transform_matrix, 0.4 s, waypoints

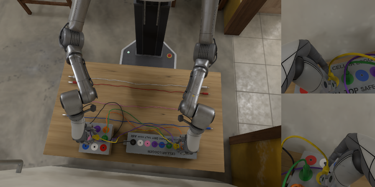R 783 -214 103, 6 35 -93, 99 -17 0, 9, tips 16 33 134, 16 69 136, 7 47 76, -11 43 71. L 783 196 74, 7 -35 -93, -98 -18 0, 7, tips 16 -34 134, 16 -67 135, 7 -47 80, -11 -44 71. Base. Camera 851 27 1045, -31 -4 -95, -10 99 -1
right matrix: 0.155 0.986 0.062 0.783 0.922 -0.167 0.350 -0.214 0.356 0.003 -0.934 0.103; gripper: 0.009; thumb: 0.016 0.033 0.134; index: 0.016 0.069 0.136; middle: 0.007 0.047 0.076; ring: -0.011 0.043 0.071
left matrix: 0.165 -0.984 0.065 0.783 -0.920 -0.178 -0.350 0.196 0.356 -0.002 -0.934 0.074; gripper: 0.007; thumb: 0.016 -0.034 0.134; index: 0.016 -0.067 0.135; middle: 0.007 -0.047 0.080; ring: -0.011 -0.044 0.071
base: 0.000 0.000 0.000

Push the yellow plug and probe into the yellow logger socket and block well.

right matrix: 0.157 0.986 0.054 0.784 0.933 -0.167 0.319 -0.213 0.323 0.001 -0.946 0.103; gripper: 0.010; thumb: 0.015 0.032 0.135; index: 0.016 0.068 0.136; middle: 0.007 0.047 0.080; ring: -0.011 0.043 0.072
left matrix: 0.167 -0.984 0.055 0.783 -0.929 -0.176 -0.324 0.194 0.329 0.003 -0.944 0.074; gripper: 0.006; thumb: 0.016 -0.035 0.134; middle: 0.006 -0.048 0.084
